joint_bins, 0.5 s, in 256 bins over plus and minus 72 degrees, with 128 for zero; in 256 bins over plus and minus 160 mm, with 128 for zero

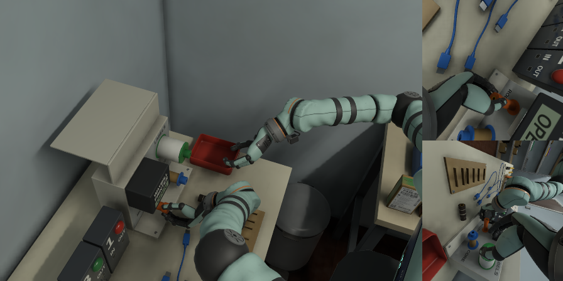R joints 36 64 -33 113 94 -39 -75, 531 -179 141, 80 17 -57, -21 98 0, 33, tips 13 16 104, 18 61 105, 4 62 105. L joints 98 8 -114 72 74 -90 -42, 602 10 71, 98 21 0, 5 -23 97, 17, tips 23 -27 103, 18 -56 105, 3 -57 105. Torso joints 236. Base. Camera 245 416 968, 33 -56 -76, -84 -54 3

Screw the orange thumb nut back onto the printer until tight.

128 128 128 128 127 128 129 104 128 128 128 128 128 128 128 128 128 128 130 128 131 125 131 132 108 126 130 128 128 126 128 128 126 128 128 128 128 128
